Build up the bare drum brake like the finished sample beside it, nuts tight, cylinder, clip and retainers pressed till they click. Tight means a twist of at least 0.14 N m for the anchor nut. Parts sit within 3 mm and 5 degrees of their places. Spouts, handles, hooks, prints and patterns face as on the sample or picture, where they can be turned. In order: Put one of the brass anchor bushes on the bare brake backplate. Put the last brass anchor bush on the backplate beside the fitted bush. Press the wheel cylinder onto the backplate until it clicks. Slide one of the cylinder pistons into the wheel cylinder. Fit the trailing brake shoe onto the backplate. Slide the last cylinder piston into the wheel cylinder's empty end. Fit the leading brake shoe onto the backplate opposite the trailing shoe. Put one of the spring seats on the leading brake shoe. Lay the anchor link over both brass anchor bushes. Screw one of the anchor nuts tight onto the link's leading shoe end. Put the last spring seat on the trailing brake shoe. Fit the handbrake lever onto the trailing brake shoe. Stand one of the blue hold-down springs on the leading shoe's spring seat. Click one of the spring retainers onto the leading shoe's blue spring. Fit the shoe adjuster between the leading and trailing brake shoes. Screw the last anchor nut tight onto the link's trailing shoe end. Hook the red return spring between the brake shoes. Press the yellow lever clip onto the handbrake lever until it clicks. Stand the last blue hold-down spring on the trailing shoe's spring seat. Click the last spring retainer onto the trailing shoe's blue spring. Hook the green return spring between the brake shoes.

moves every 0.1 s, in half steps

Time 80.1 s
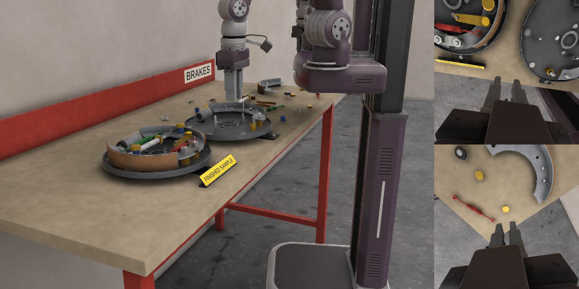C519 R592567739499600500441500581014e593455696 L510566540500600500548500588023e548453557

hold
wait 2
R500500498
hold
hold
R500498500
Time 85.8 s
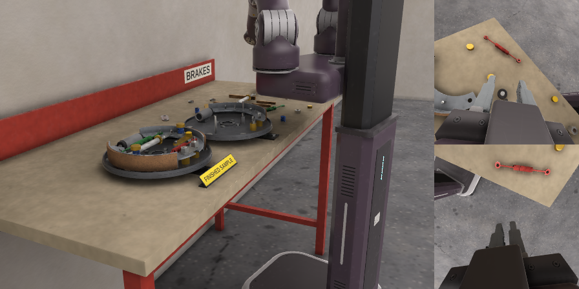C519 R634567701500600500488500599014e613455662 L574579699567571520530499405043e537497631

hold
hold
hold
Re502504502 L496516498e497506508
L493534493
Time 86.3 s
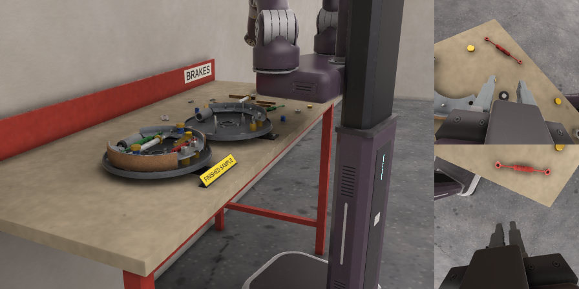C519 R634567701500600500488500599014e613455662 L574581699567571521530500405043e537498632

L491548491
L489554491
L493548493
L496536496
L498526496502498500500
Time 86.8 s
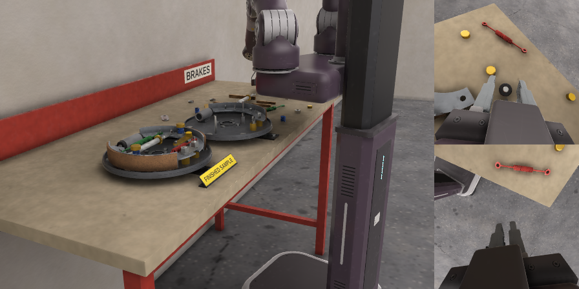C519 R634567701500600500488500599014e613455662 L572594698567571521530500405043e535507634

L498516496
L500506498
hold
hold
L500498498500500500460
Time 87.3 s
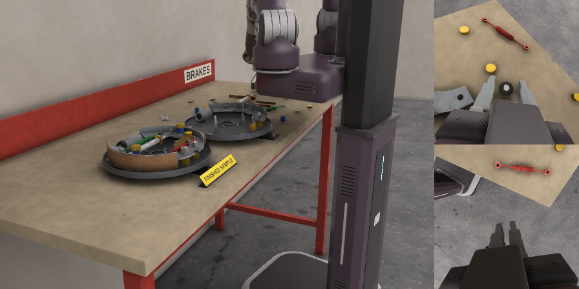C519 R634567701500600500488500599014e613455662 L572596698567571522531501405043e535508634

L500498498500500500460
L500498498500500500471
hold
hold
hold
L497476494
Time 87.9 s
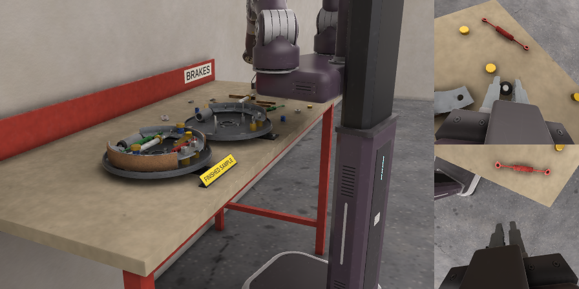C519 R634567701500600500488500599014e613455662 L572596698567571522531500405026e535508634

L493456489498496498500
L480458474488482497500
L468470457478468494500
L455478441471456491500
L448486433465452489500
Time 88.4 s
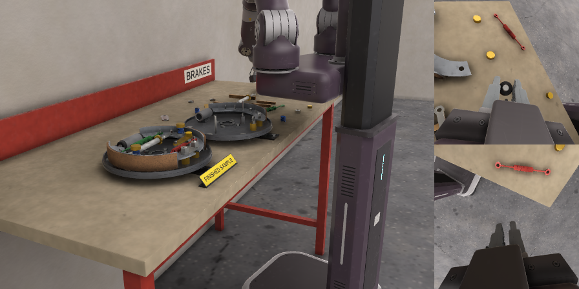C519 R634567700500600500488500599014e613455662 L564587688564572528556483419026e532494628

L446490431463450488500
L446492431465450489500
L447494429465448487500
L447496429467448485500
L447494429467450483500
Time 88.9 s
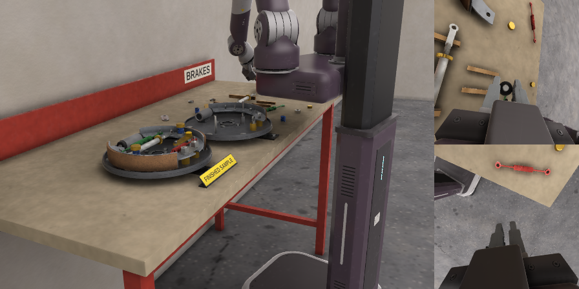C519 R634567700500600500488500599014e613455662 L549585669558574535581454464026e525483617

L447494429467450483500
L446494431467448483500
L446494431468448481500
L447494429470448479500
Re500502500 L447492429470448479500e461476466
